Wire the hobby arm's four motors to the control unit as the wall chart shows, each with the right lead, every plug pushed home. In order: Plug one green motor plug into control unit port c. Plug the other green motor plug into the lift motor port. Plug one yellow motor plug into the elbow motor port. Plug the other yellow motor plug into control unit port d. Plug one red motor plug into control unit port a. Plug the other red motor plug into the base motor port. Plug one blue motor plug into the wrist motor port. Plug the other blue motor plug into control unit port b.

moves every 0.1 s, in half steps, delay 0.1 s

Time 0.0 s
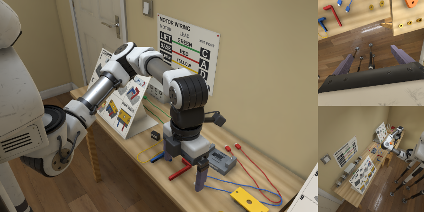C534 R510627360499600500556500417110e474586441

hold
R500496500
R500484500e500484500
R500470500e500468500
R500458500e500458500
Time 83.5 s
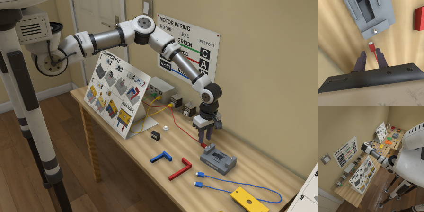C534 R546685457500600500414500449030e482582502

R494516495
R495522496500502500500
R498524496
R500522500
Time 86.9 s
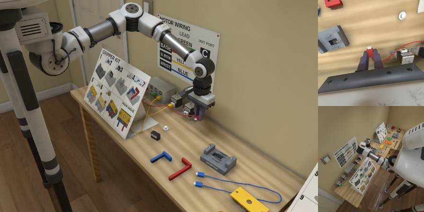C534 R540665471500600500441500581015e471573518

R486484533500558500500
R485488534500558500500
R484492539502558501500
R482494542502558501500
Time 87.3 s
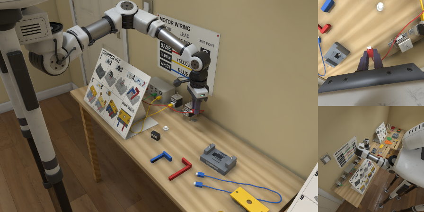C534 R536661478500600500481500598015e466572523

R482494542499558502500
R483494540499558502500
R481496539500558500500
R481496539500558500500
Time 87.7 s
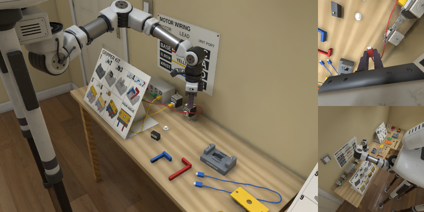C534 R532660487500600500526500597015e459573530

R482494542500558500500
R482494542502558501500
R482494542500558503500
R481494539499558502500
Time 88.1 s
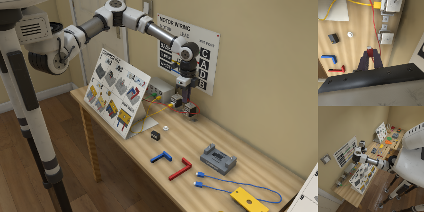C534 R528659496500600500565500576015e452573535

R481494539500558500500
R478498544500558500500
R472500547500558500500
R465506554500558500500
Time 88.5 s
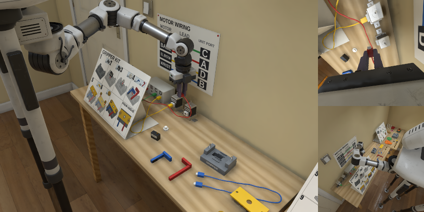C534 R524658505500600500591500541015e445574540

R454510560502558501500
R445516566500558503500
R441520570499558502500
R437522572500558500500
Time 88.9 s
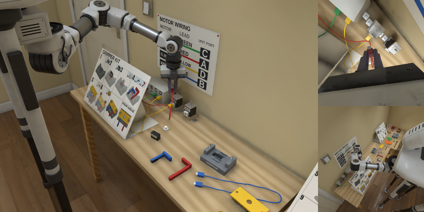C534 R513661519500600500600500498015e433576546

R434522573500558500500
R435522571502558501500
R437522572502556501500
R435522571499550502500
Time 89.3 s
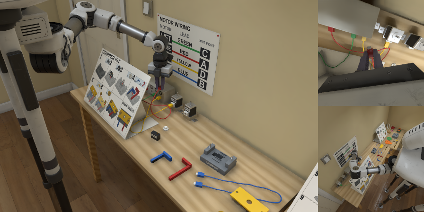C534 R499666535500600500590500456015e416578551

R432520571499544502500
R430520572500534500500
R428520573502524501500
R430520574502516501500
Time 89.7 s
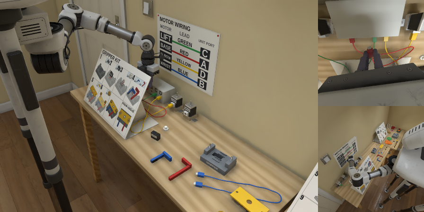C534 R483670551500600500573500431015e400581552

R435520578500512500500
R436520582500510500500
R441520583500510500500
R450522578502510501500
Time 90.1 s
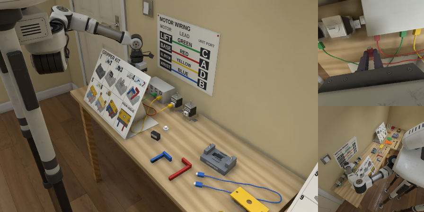C534 R469675568500600500566500425015e388583551

R460526568502508501500
R473530550500506500500
R481532533500504500500
R491526518
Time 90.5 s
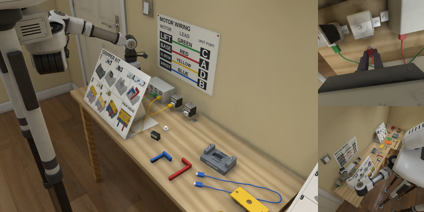C534 R461680581500600499561500421015e383588551

R499520504
hold
R500504500
R500500500
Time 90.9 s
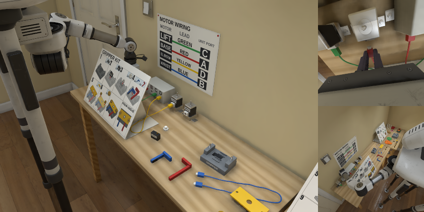C534 R461684583500600500561500421015e384590551

hold
hold
R511498499
R521498499
R519502502
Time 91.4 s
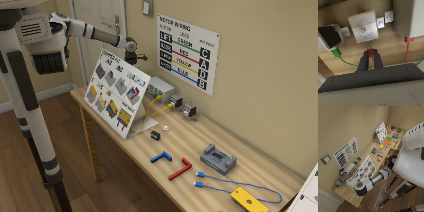C534 R462684583500600500561500421015e384590551

R511504506
R508506506
R506506505
R506504505
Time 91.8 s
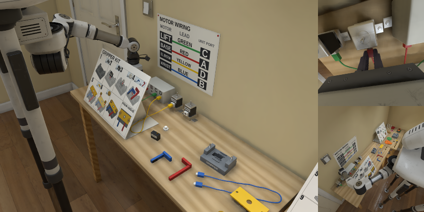C534 R465685584500600500561500421015e388591552

R509502508
R514500511
R519500515
R519500515
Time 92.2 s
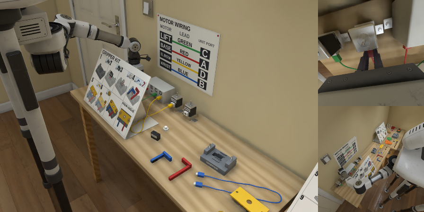C534 R466685584499600499561500421015e389592552

hold
R511500509
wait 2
R505500504
R500500500
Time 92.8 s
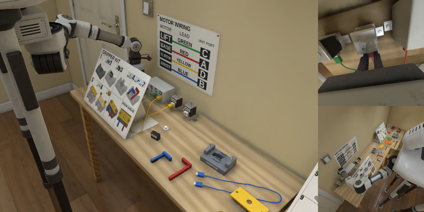C534 R466685585499600499561500421015e391592552

R498500499
hold
hold
R498500499500502500515
hold
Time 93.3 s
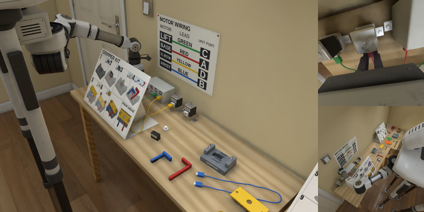C534 R466685585500600500561500421015e389592552

R498500499500500500500
hold
hold
hold
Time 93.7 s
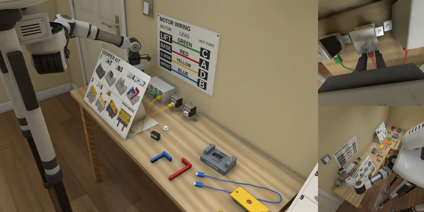C534 R466685585500600500561500421030e389592552

R500494500
R500484500
R502472491500498500500
R503462477500494500500
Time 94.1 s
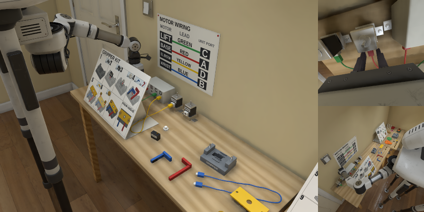C534 R466683585500600500561500420030e389591552

R507460459500486500500
R515466440500478500500
R526476423500472500500
R539488413498464499500
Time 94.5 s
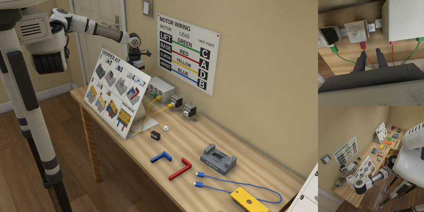C534 R468675576500600501568500427030e387585552

R549496411498458499500e533496504
R556498411500454500500e547500505
R562498414500452500500
R563498415498452499500
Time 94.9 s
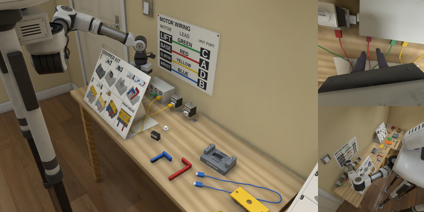C534 R478674557500600501587500451030e394582552

R562498414498452499500
R561498415500452500500
R561498415500452500500
R562498414498452499500
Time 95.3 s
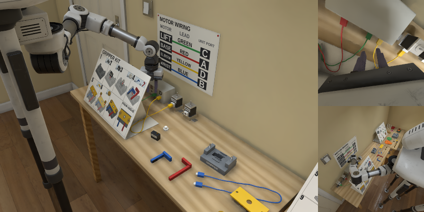C534 R492673538500600500599500485030e409582552

R562498414498452499500
R563498415501450498500
R563498415501452498500
R559498414498454499500
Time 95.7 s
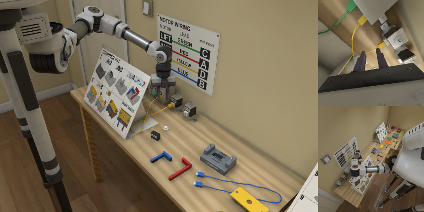C534 R505673519500600500597500522030e426583549

R553498412498456499500
R547500410500458500500
R539500403500462500500
R532500400500466497500
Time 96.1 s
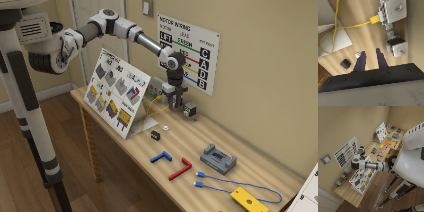C534 R517673500499600500585500553030e444585542

R526500398500470497500
R523500398500470500500
R523500398500470500500
R523500398498472499500
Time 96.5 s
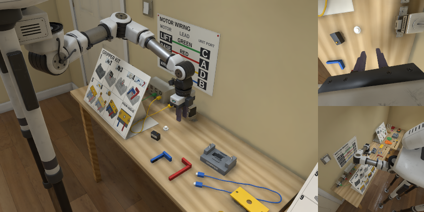C534 R524673477500600500569500572030e459586533

R525500399498472499500
R523500398500470500500
R524500396500472500500
R524502396500474500500
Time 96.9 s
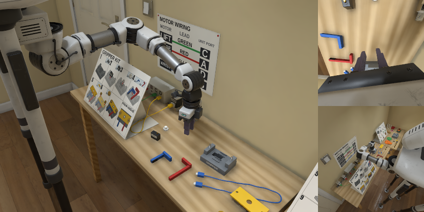C534 R529673455500600500551500586030e472588520

R523508398501476498500
R523514401500478497500
R521520407498484499500
R521528417500488500500
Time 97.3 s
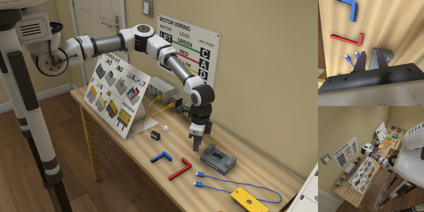C534 R534674432500600500535500594030e483591502

R517536434500492500500
R511538455498496499500
R506532474500498497500
R502524488
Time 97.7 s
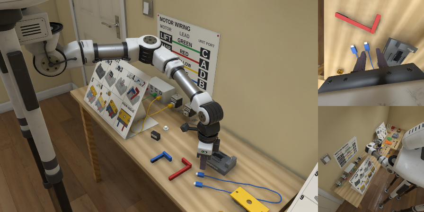C534 R538681417499600500528500596030e489597488

R500514497
R500506500
hold
hold
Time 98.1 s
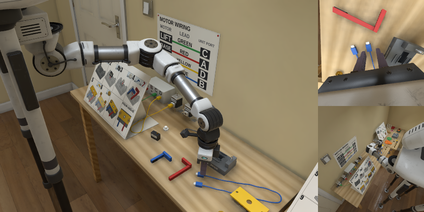C534 R538685416500600500528500596030e489599486

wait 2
R497508497
R494518495500502500500
R492526494
R495528496500502500500
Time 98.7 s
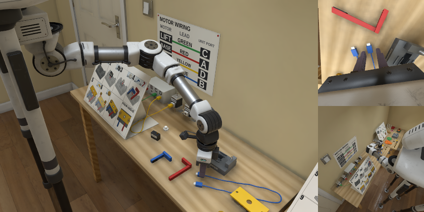C534 R538688415500600500529500596030e489600486

R497524497
R498518499
hold
hold
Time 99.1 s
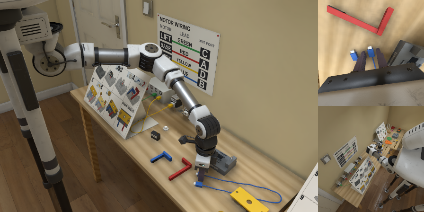C534 R537692415500600500529500596030e489603485

hold
R502504501500500500470
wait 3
R500504503
hold
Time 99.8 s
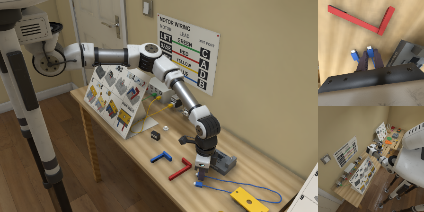C534 R537692414500600499529501596016e489603485

hold
hold
R501492506502504501500
R502476507502510501500
R506450505500516500500
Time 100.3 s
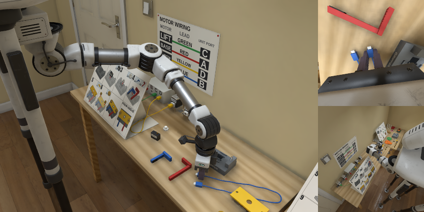C534 R537691415500600500530500595015e489603485

R509428508500520500500
R519412515500522500500
R526404519500520500500
R534404522502516501500
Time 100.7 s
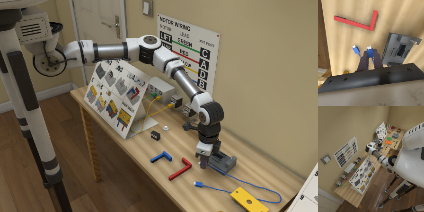C534 R539677417500600500544500590015e489595488

R540410527502516501500
R548430536500518500500
R556452548500522500500
R565478560500528500500
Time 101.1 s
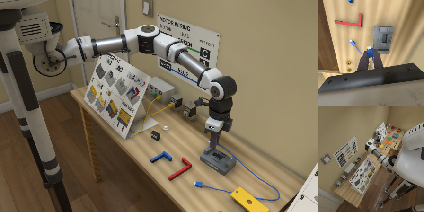C534 R548658423500600500556500583015e488586489

R570498569502532501500
R574508575502534501500
R568512575501534498500
R547512576501536498500
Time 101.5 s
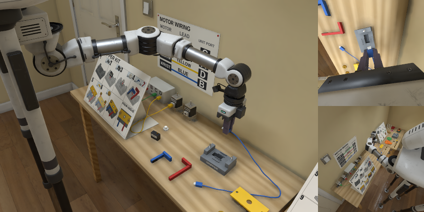C534 R563655437499600500573501568015e489588488

R523514577500538500500
R489518578500540500500
R459520577500542500500
R440518578500542500500
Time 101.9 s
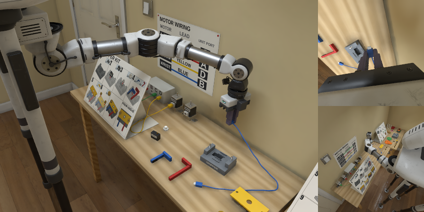C534 R568659454500600500589500545015e487591494

R431518576499542502500
R430520574499544502500
R430522572499546502500
R433520564500550503500
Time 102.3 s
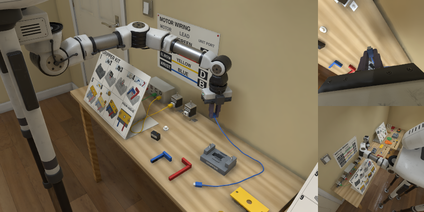C534 R553663471501600500599499513015e475590515

R435520558500554503500
R437520552500558500500
R437522547500560500500
R438524545500560503500
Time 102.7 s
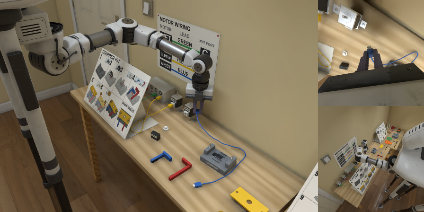C534 R539668484501600500596499472015e463590530

R442526546500558503500
R453534549499554502500
R463540550500548500500
R476542540500536500500
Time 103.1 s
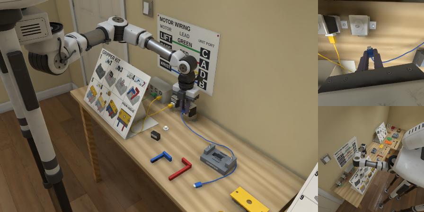C534 R526674495500600500575500434015e451592539

R486540527502524501500
R494534513502512501500
R497522503
R500510500
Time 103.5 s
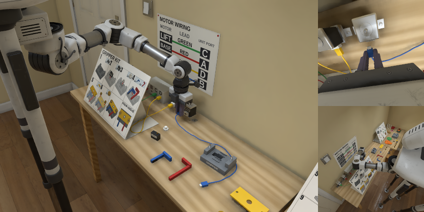C534 R523682501500600500561500421015e447596541

hold
R500500500
hold
hold
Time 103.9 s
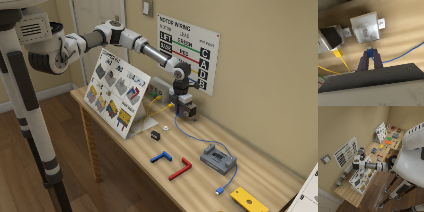C534 R523684501500600500561500421015e447596541

R507500498
R514502496498500499500
R514504498
R510504503
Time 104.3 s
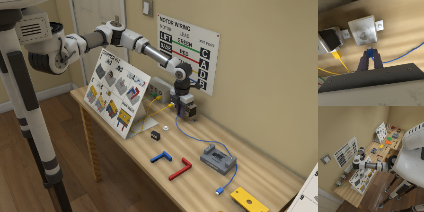C534 R525684501500600500561500421015e448597540

R506506505
R506506505
R508504506
R509502508
